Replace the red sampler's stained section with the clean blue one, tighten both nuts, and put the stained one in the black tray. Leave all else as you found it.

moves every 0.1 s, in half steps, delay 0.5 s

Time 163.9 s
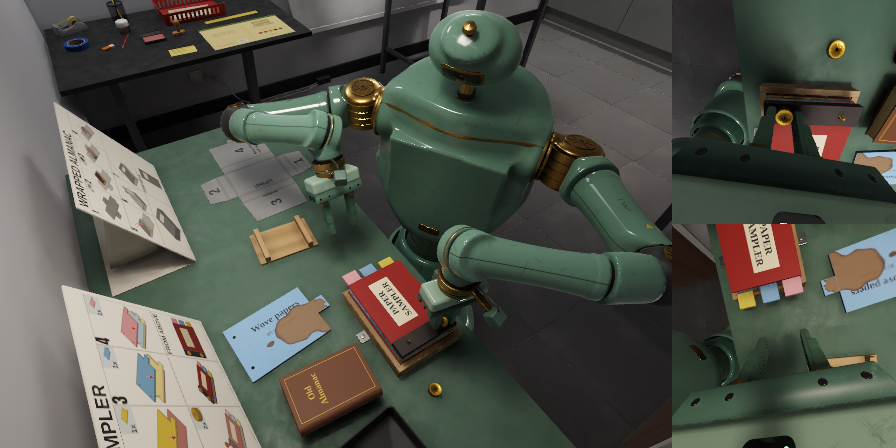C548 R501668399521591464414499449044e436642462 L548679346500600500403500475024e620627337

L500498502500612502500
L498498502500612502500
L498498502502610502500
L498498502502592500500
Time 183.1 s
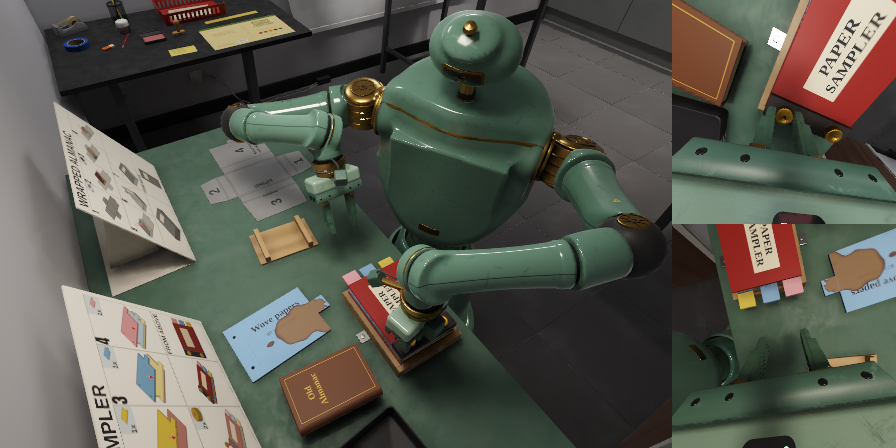C548 R501668399521591464414499449044e436642462 L531678336501600500581500559024e602615341

L498498502500574500500
L498498502500528500500
hold
hold
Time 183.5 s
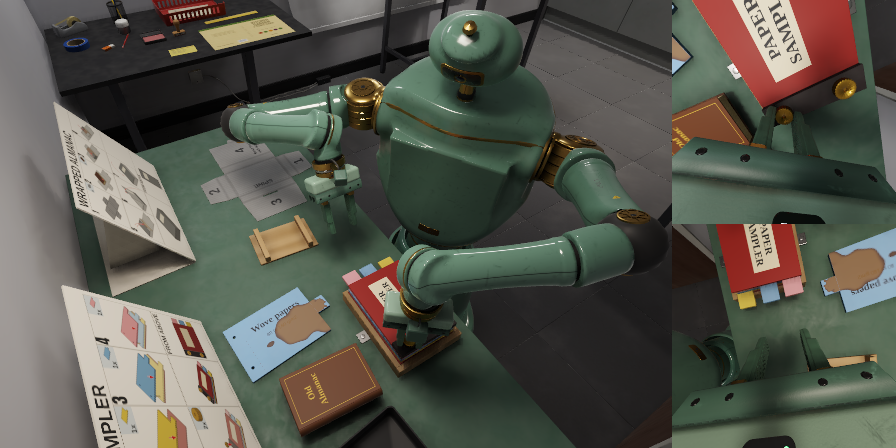C548 R501668399521591464414499449044e436642462 L531678336500600500597500474024e602613341

L498498502500450500510
L498498502500400500507
L500498502500378500500
L502498502500378500500
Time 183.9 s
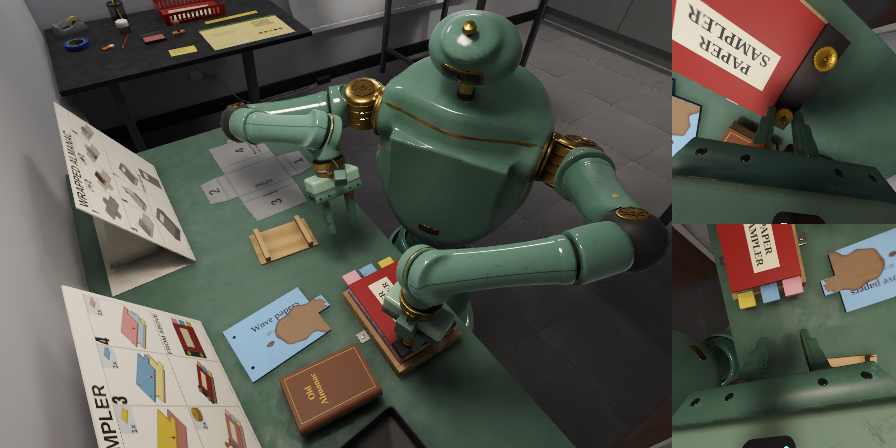C548 R501668399521591463414499449044e436642462 L531678336500600500577500436024e602612342

L502500500500378500500
L500500500500378502500
L500500502500378502500
L502498502500378500500
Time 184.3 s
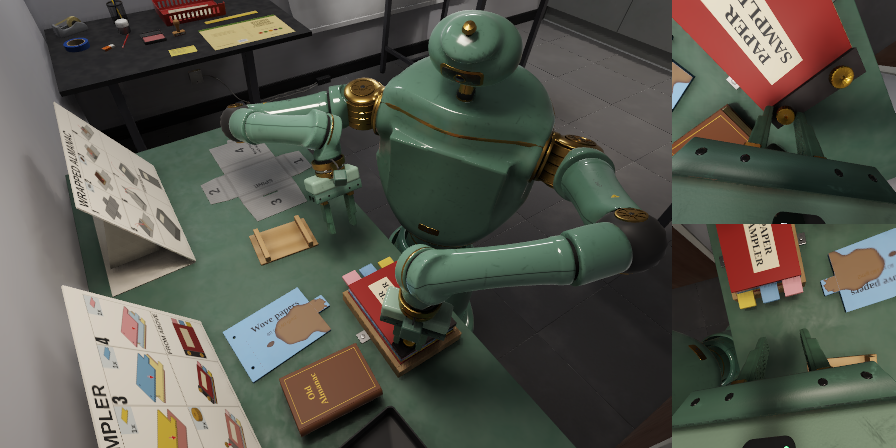C548 R501668399521591463414499449044e436642462 L530678336500600500597500476031e601613342

L502498502500378500500
L500500500500378500500
L500500500500378500500
L502500500500378500500
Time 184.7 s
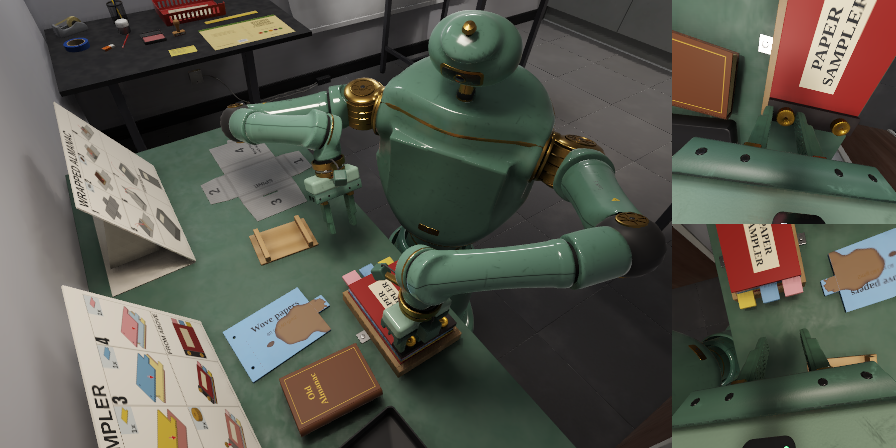C548 R501668399521591463414499449044e436642462 L530678336500600500579500561031e602614341

L502500500500378500500
L502498502500380500500e503522494
L500498502498378500500
L500500502500378500500
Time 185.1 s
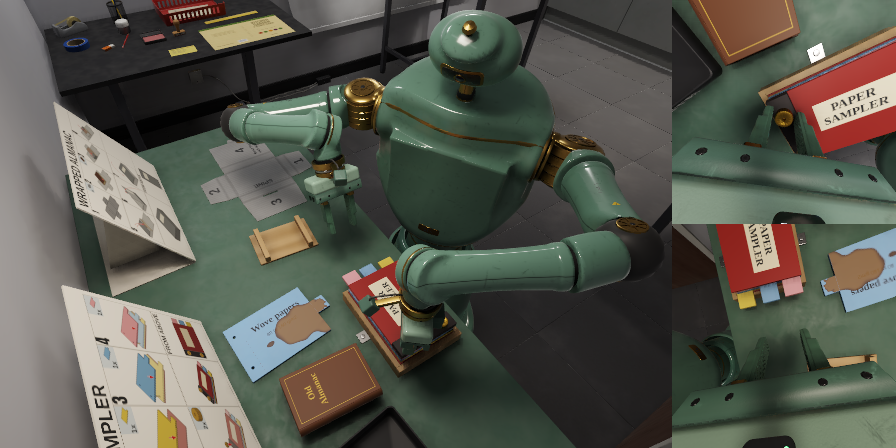C548 R501668399521591463414499449044e436642462 L530678336500600500502500600031e602616340

L500500502500378500500
L502500500500378500500
L502500500500380500500
L500500502500378500500
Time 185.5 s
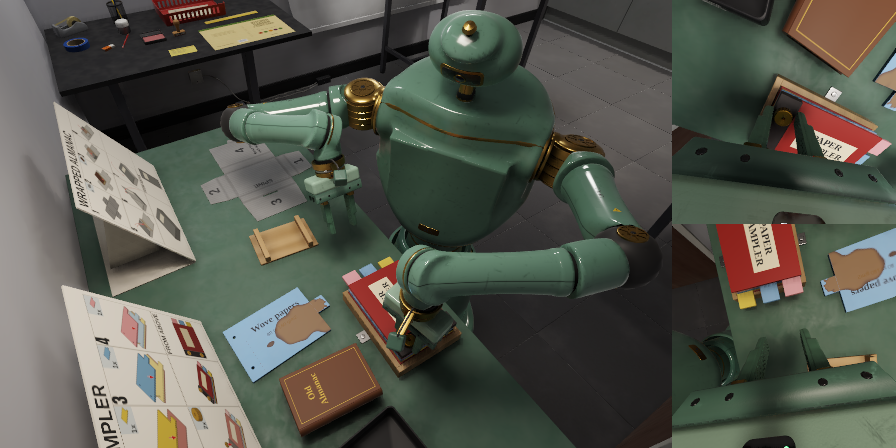C548 R501668399521591463414499449044e436642462 L530678336500600500423500564031e603620340

L500500502500380498500
L500498502500378498500
L502498502500378500500
L502500500500396500482
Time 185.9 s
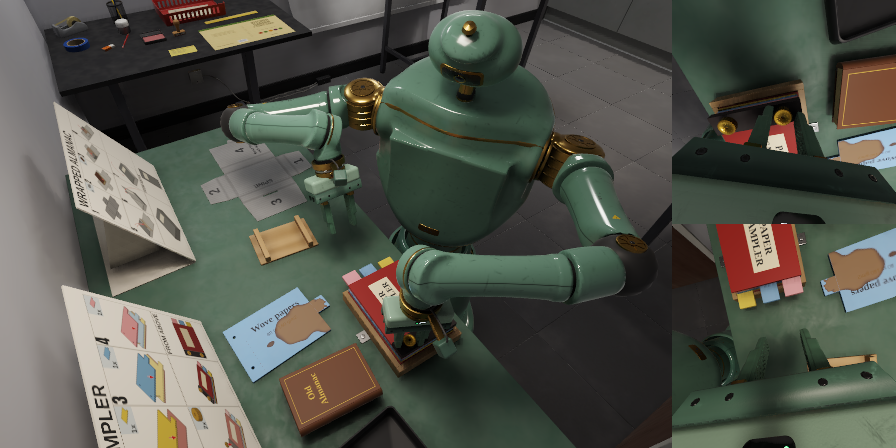C548 R501668399521591463414499449044e436642462 L530678336500600500402500479031e603623339

L502500500500478500500
L500498500500568500500
L500498500500614500500
L500498500500622500500
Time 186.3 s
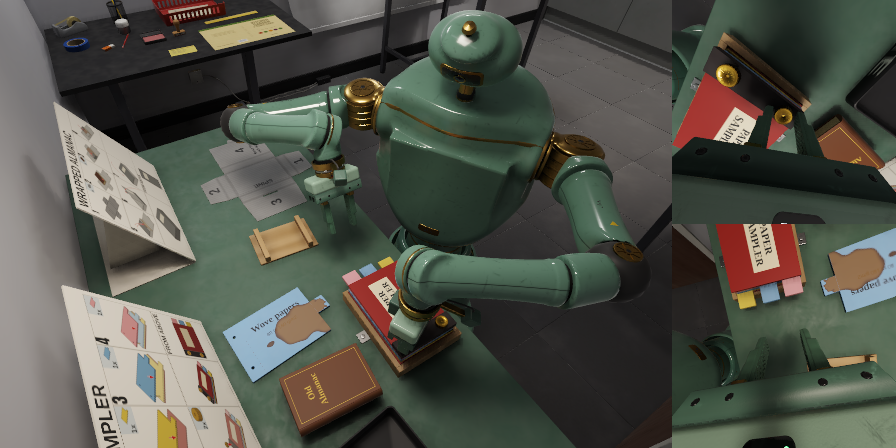C548 R501668399521591463414499449044e436642462 L530678336500600500455500411031e602627338

L500498500500624500500
L498498500500624502500
L498498498500622502500
L498498498500624500500
